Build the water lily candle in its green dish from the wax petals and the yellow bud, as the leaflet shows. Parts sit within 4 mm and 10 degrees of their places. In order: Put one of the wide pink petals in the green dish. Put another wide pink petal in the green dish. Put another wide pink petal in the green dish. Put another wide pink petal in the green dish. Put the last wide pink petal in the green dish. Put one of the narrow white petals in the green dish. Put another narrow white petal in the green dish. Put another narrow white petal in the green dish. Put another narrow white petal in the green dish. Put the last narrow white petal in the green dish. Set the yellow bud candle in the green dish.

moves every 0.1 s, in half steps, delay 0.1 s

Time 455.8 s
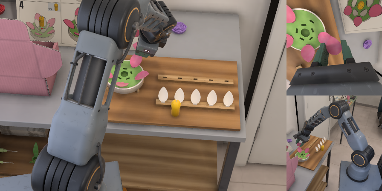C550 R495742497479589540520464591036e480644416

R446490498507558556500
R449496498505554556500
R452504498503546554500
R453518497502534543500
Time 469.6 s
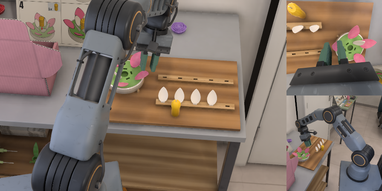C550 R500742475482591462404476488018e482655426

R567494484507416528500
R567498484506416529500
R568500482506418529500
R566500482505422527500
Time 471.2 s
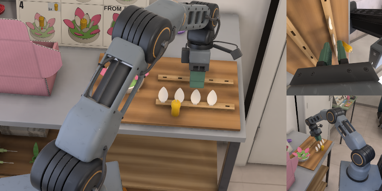C550 R532747464496589456492455411018e495661424

R500530487
R498524488
R498518488
R501510494
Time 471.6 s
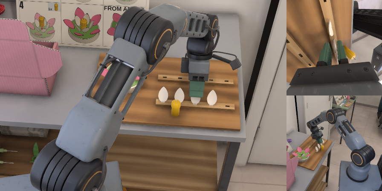C550 R532754462496590457492457410018e496662424

hold
hold
R500500500500500500482
hold
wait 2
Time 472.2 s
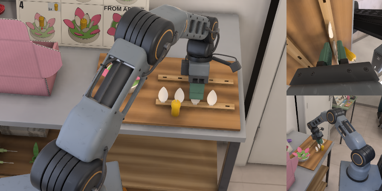C550 R532755461496590457492457410017e497662424

hold
hold
hold
hold
R498474501
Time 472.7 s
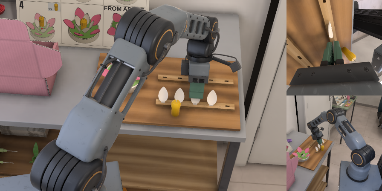C550 R532755461496590457492457410005e497662424

R491448505
R467422520
R437418537502500499500
R408432558504500499500
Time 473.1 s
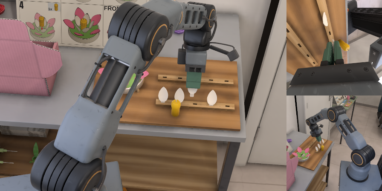C550 R528744463496590457492457410005e494657422

R387454570506500501500
R378476575506500501500
R376492576506500501500
R379508574506502501500
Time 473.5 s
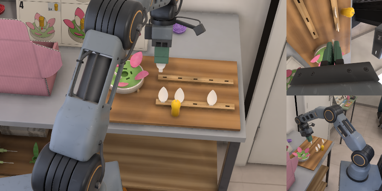C550 R508735476497592460492460409005e482653424

R390522568506502501500
R416536552
R444544533
R474548516
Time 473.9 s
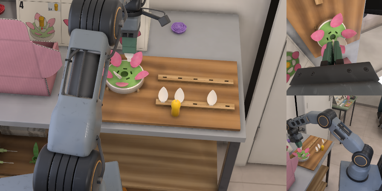C550 R484740490497593463491463408005e472658431

R492544506
R500528500
hold
hold
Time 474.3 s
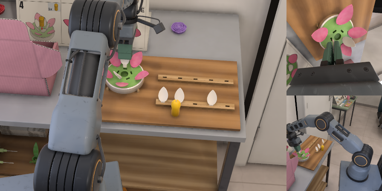C550 R482747491496593463491463407005e471663435

R500500500
hold
R500506500503498500500
R500510500506498501500
R500510500
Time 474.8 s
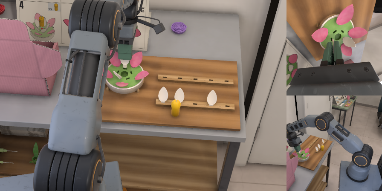C550 R482747491496593464491464407005e471663434

R498506501
R498506501
R500506500497500500500
R500508500
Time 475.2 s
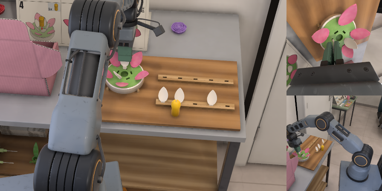C550 R481749491496594466492465406005e471663434

R501508502497500500500
R500508500496500501500
R500508500
R500506500497500500500
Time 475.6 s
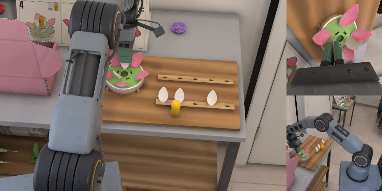C550 R481751491496593463492463407005e471665436

hold
hold
R500500500500500500510
R500500500500500500508
hold
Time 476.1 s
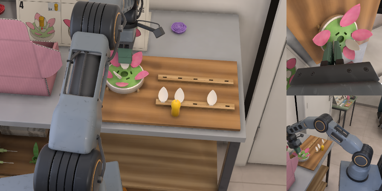C550 R481751491496592462492462408005e471666436

hold
hold
hold
hold
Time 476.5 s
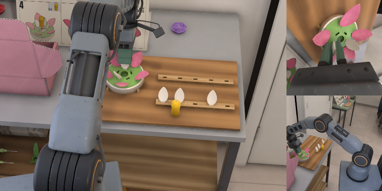C550 R481751491496592462492462408013e471666436

hold
R501482507
R503464513500500500505
R515456508
R529458491498500501500
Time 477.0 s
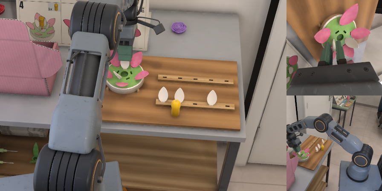C550 R482748493496592462492462408013e471666436

R555468463496502501500
R577480433493500501500
R589494416493500501500
R586504413493500501500
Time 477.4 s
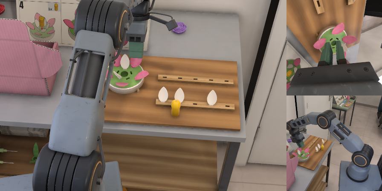C550 R492741486496591460492460409013e476660432

R571512426494500499500
R554516440494500499500
R531520459
R514520476
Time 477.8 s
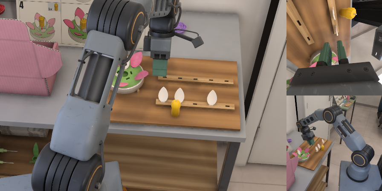C550 R508743470495590456492456411018e483655425

R504514489
hold
hold
hold
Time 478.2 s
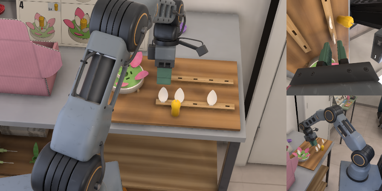C550 R509746467496589456492455411018e484654425

R501514494
R500530487
R500536484
R499530486503500500500
